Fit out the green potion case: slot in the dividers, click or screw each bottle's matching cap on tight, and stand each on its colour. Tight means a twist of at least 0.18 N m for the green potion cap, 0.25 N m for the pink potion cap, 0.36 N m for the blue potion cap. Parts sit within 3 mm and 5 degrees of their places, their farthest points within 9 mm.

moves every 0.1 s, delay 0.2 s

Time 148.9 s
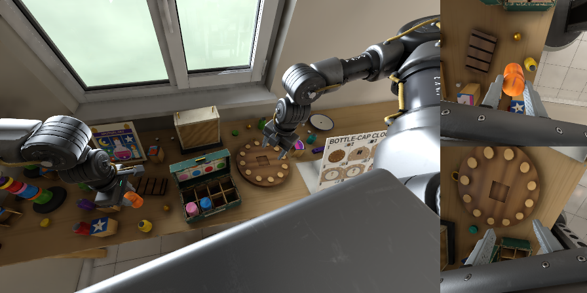C556 R551632337500600500569500427066e606538341 L428635291501600499506499400034e374539279 E480554

L562503518500534499500e558502532
L562505519501529499500e560504527
L560509519501522499500e559509522
L553512518501514499500e552512516
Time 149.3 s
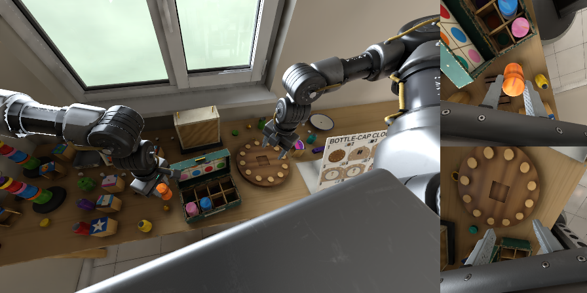C556 R551631337500600500569500427066e606538341 L453635299501600498457499410034e398539296 E480554

L544513516500508499500e544512511
L531512512
L520508508
L509504503
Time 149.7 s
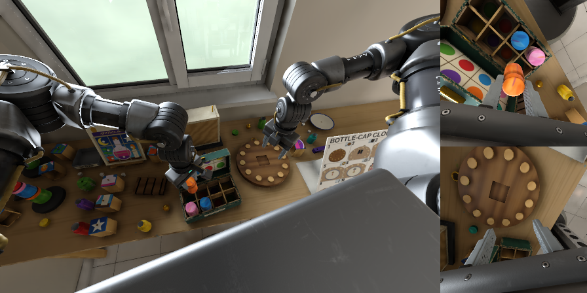C556 R551631337500600500569500428066e606537341 L475638306501600498437499422034e419542303 E480554

L503501501
hold
hold
hold
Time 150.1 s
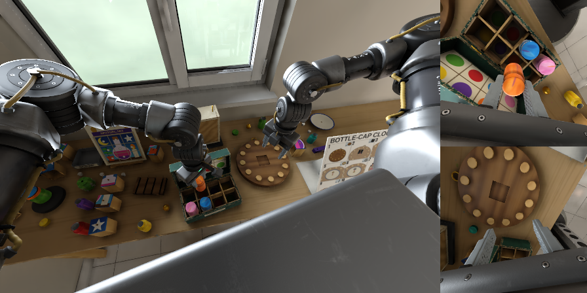C556 R551630337500600500569500427066e606537341 L480641309502600498437500422034e425544305 E480554

hold
L499500500
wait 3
L500509499
L500519498
L500527498
